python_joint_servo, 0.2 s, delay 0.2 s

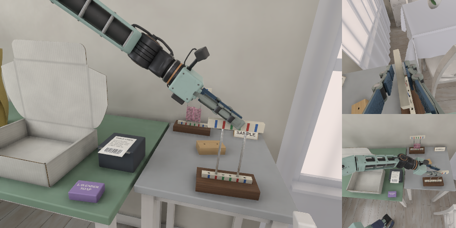R joints -55 61 -54 95 -26 22 -81, 695 4 213, 58 -61 -54, -72 -69 0, 29. Torso joints 386. Camera 262 -271 389, 59 73 -34, 79 -62 5
arm.servo_j([-0.965, 1.057, -0.947, 1.651, -0.461, 0.389, -1.419])
arm.gripper.move(0.029)
torso.move(0.386)

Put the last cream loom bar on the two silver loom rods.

arm.servo_j([-0.988, 1.039, -0.968, 1.665, -0.430, 0.397, -1.457])
arm.gripper.move(0.060)
